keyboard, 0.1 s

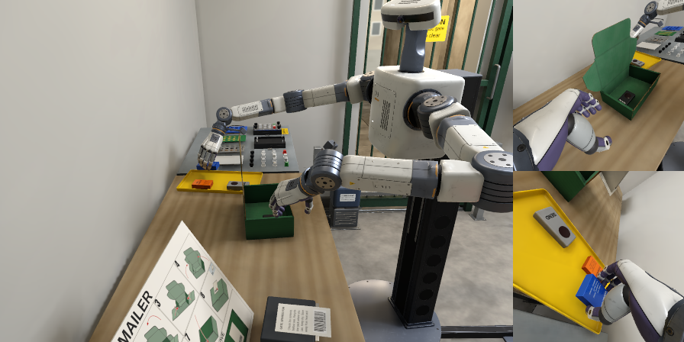R -225 611 1417, -33 94 6, -18 0 -98, 44, tips 16 15 124, 21 74 125, 4 75 126, -13 73 122, -27 71 109. L 90 496 835, 16 91 39, 92 1 -40, 54, tips 15 -12 124, 21 -82 126, 4 -82 126, -13 -82 121, -28 -84 109. Base. Camera 1528, -1 42 91, 100 3 0

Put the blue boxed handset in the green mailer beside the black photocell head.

R> d12 r9 w1 e3 x15
